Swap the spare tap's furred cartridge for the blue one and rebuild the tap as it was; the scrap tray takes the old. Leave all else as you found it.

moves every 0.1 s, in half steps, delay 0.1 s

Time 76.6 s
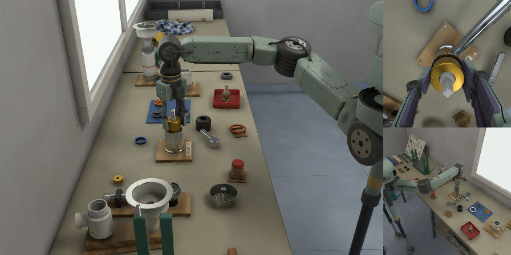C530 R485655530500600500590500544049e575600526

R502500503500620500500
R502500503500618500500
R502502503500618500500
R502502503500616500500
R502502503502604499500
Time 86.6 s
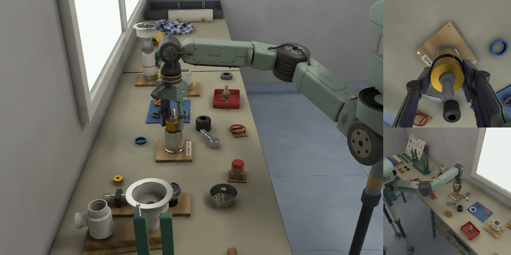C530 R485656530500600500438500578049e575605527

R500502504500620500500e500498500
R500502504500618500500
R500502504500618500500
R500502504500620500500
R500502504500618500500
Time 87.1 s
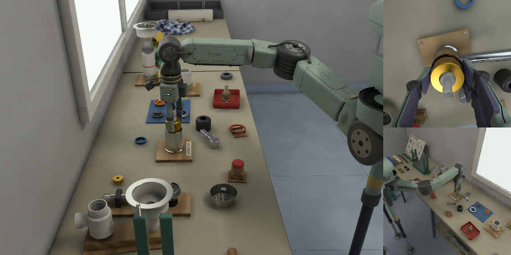C530 R485656530500600500543500590049e575603526

R500502504500618500500
R500502504500618500500
R500502504500620500500
R500502504500620500500
R500502504500618500500
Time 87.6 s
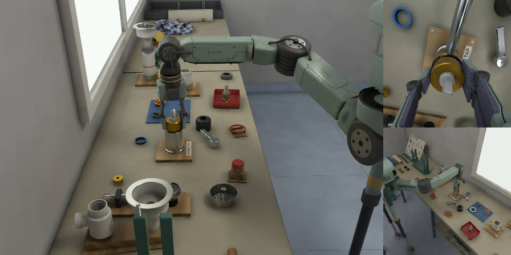C530 R485656530500600499600500502049e575599525

R502502503500620500500
R502502503502616499500
R502502503502606499500
R502500503500586500500
R498500501500552500500
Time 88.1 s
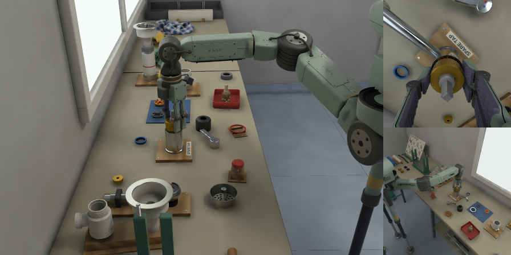C530 R485656530500600499557500418049e575595524

R502500503502520499500
hold
hold
R499500503500472500510
R499500503500438500508
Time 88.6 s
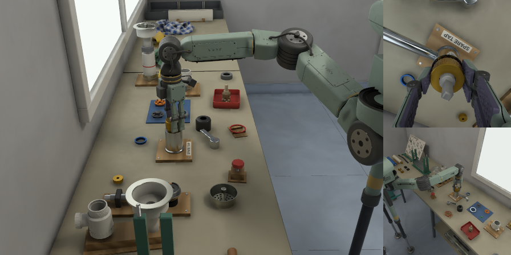C530 R485656530500600500551500414049e575594524

R501500502500414500500
R501500502500402500500
R500500500501398502500
R499500498500400500500
R500500500502396499500
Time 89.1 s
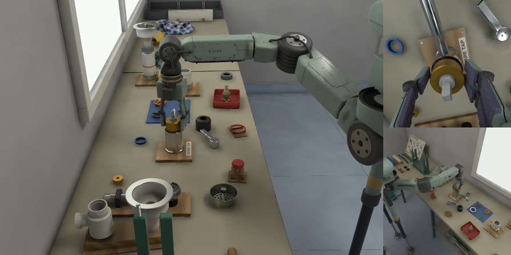C530 R485656530500600499600500492057e575598525

R499500498500398500500
R502502499500398500500
R500500500500400500500
R500500500500412500500
R500500500500434500486
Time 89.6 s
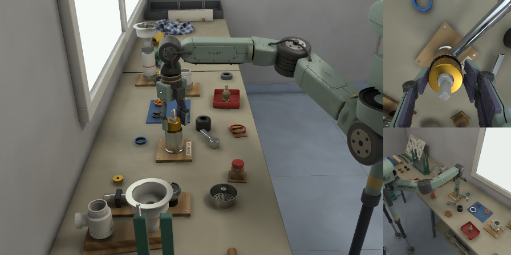C530 R485656530500600500566500575057e575602526

R500500500500488500500
R500500500500544500500
R501500502500580500500
R502500503500598500500
R502500503502608499500
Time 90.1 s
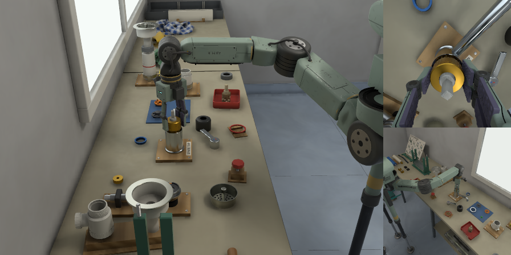C530 R485656530500600499589500545049e575600526

R502500503502606499492
R502500503502606499500e503492498
R502502503500606500500
R501502502500610500500
R502500503499608498500
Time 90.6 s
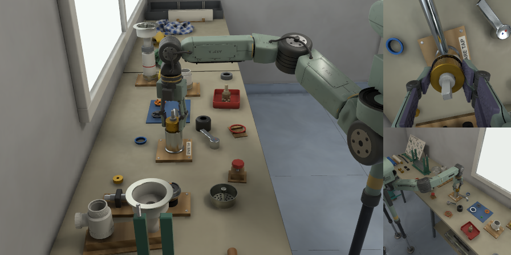C530 R485656530500600500588500452049e575597525

R501500502500594500500
R502500503500578500500
R498500501500548500500
hold
hold
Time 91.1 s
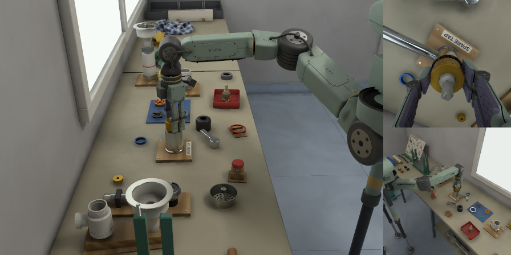C530 R485656530500600499550500413049e575595524

hold
R501500502502502499490
hold
R501500502500510500500
R501500502500522500500
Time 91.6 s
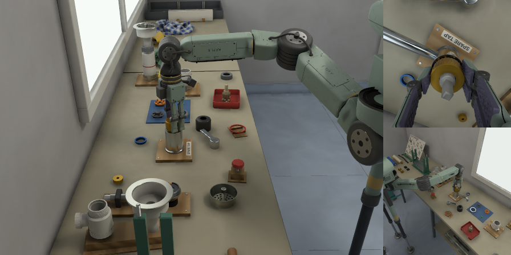C530 R485656530500600500548500412049e575595524

R501500502500532500500
R499500503500536500500
R499500503500528500500
hold
hold
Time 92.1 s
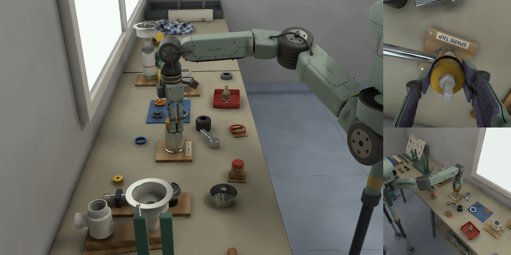C530 R485656530500600499530499404049e575594524

R500500500500500500500
hold
hold
hold
R500500500500500500520
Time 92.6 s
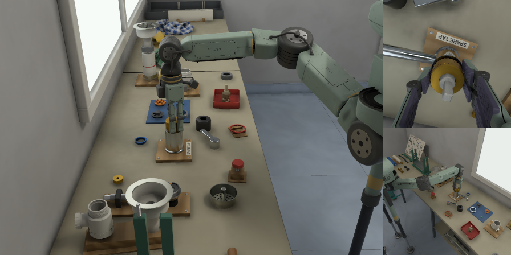C530 R485656530500600499530499404049e575594524

hold
hold
hold
hold
hold
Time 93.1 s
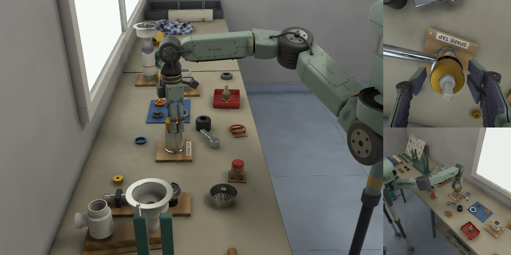C530 R485656530500600499529499404069e575594524

hold
R498484501501504502500
R499462503503506501500
R504446507503496501500
R512444511506484501500
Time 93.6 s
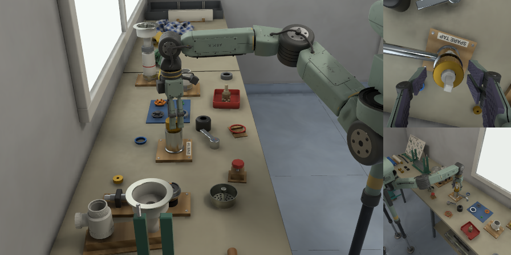C530 R485649531500600501529501404069e576590522

R525454527514464503500e535482506
R538472537522444505500e554506525
R548494548530428502500e569528536
R554514553537418498509e578524533
R554532553540412491500e580534532
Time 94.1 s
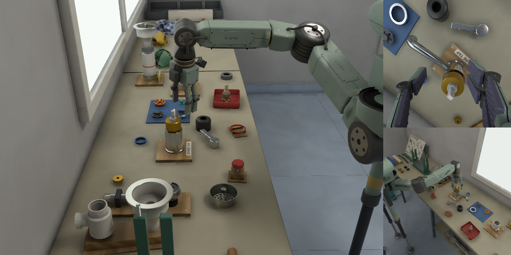C530 R496644541492597521574520436070e591592528

R551542550543412486500e578532525
R549552549545414481500
R545556544546418475500
R542554539545428473500
R537552535539440475500
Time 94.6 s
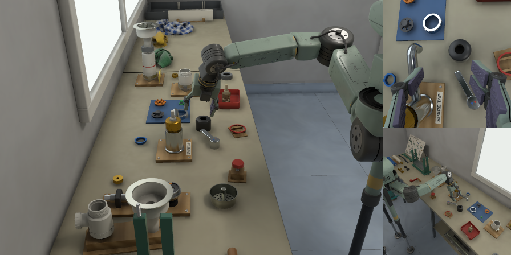C530 R509658554481584550598512517078e610596532

R530544528527460483500
R523536521513480491500
R515522512
R506506506501500497500
hold
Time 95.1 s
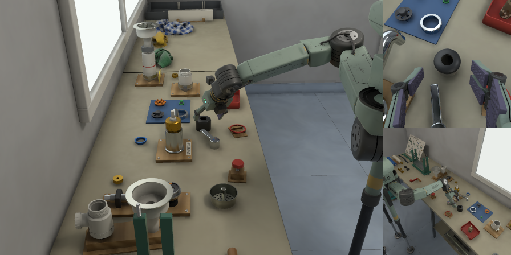C530 R514666559478579557593500537078e616597532

R500500500500500500500
hold
R498502501
R495512508
R493526519
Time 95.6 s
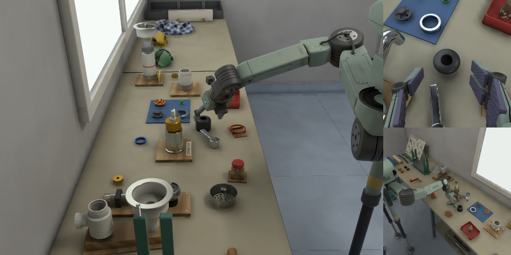C530 R514667560478579557593500537078e616598533

R490536528
R488542529
R489538526
R491530523
R494518513
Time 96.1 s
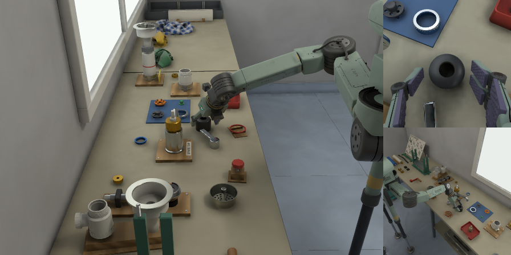C530 R511677567478579557593500537078e612605535

R498506504
R500502500
hold
R500500500
R500500500500500500468
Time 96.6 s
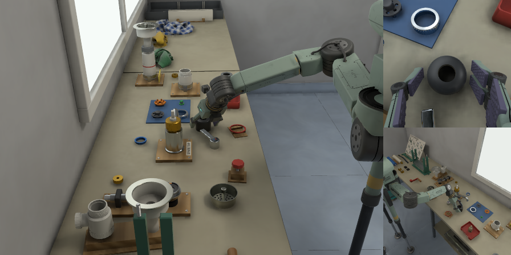C530 R511678568478579557593500537078e612606535

hold
hold
hold
hold
hold
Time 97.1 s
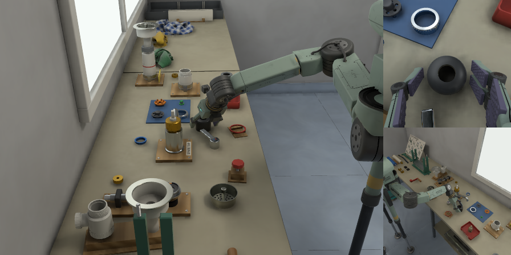C530 R511678568478579557593500537074e612606535

hold
hold
hold
hold
hold
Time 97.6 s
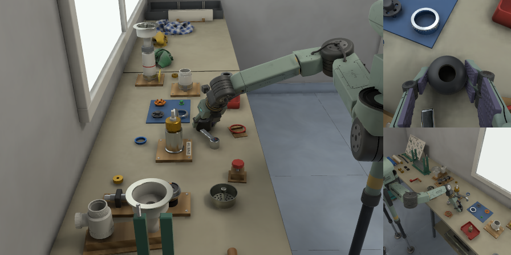C530 R511678568478579557593500537057e612606535

hold
hold
hold
R498478497
R495454492
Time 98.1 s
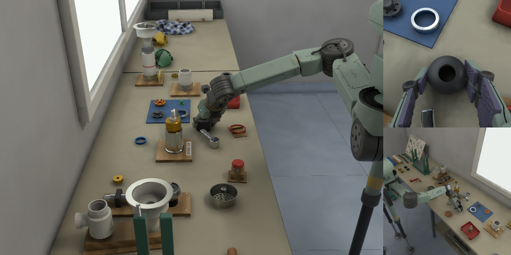C530 R511676567477579557593500537057e612605535

R485430476500494500500
R472416461499490498500
R464408447499484498500e488462489
R458404439498480501500e490484495
R456404436498478501500e484482494
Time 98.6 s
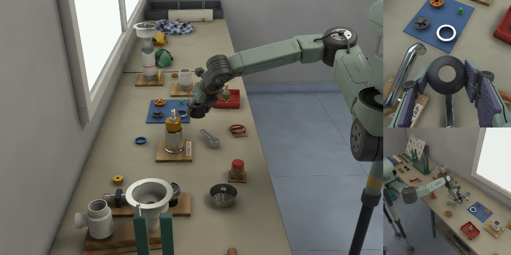C530 R503653556471580553588500547057e610596532

R454408432500478500500e473488496
R452412429500478500500e465496497
R452422429500480500500e460488493
R455442434501484502500
R459464441501488502500e458498494
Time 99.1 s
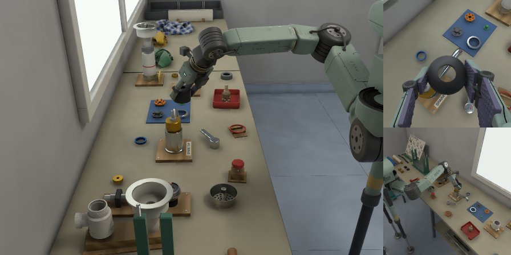C530 R492632539462580547578500562057e603593531

R469494456500492500500e462526503
R480520473500496500500e473530506
R490544485
R497558495
R499560498
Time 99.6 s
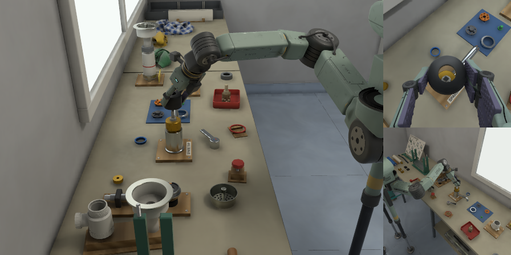C530 R485637530460579546575500566057e595598531

R500552500
R500528500
hold
hold
R501512502
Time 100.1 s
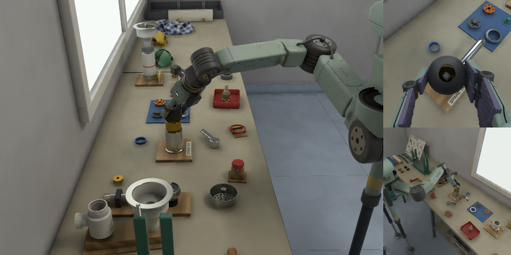C530 R485644530460579545575500566057e595602532

R501524502
R500534500
R502540499
R500536500
R500526500
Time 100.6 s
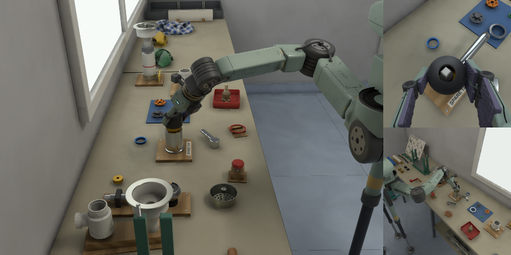C530 R485653530460579545575500566057e595606533

R500520500
R500520500
R501524502
R501530502
R501532502
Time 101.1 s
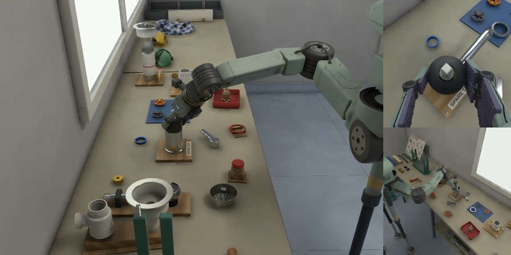C530 R485655529458578547575500566057e595607534

hold
hold
R502514503
R502502503498500497521
R502500503498500497500
